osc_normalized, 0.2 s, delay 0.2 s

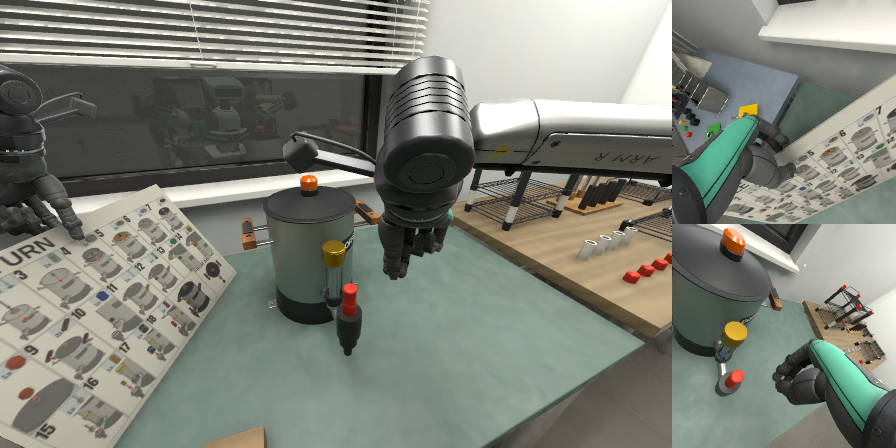R 483 -81 982, 0 -1 -100, 93 -37 0, 0, tips 15 44 123, 25 51 125, 5 52 125, -10 41 61, -21 40 55. L 564 446 990, -3 -28 -96, -10 -95 28, 15, tips 15 -31 125, 23 -62 126, 6 -61 126, -10 -40 66, -22 -39 60. Base. Head 0 12. Camera 221 0 1195, 88 0 -48, 0 -100 0

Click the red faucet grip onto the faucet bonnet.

[0.000, 0.000, 0.000, 0.000, 0.000, 0.000, 0.99, 0.000, 0.000, 0.000, 0.000, 0.000, 0.000, 0.003, -0.006, -0.002, 0.000, 0.000, 0.000, 0.000, 0.000, 0.000, 0.001, -0.002, 0.001, 0.000, 0.000, 0.000, 1.00, 0.000, -0.023, -0.003, 0.000, 0.023, -0.002, 0.000, 0.024, -0.003, 0.000, 0.000, 0.000, 0.000, 0.000, 0.000, 0.000, 0.000, 0.000, 0.000, 0.000]
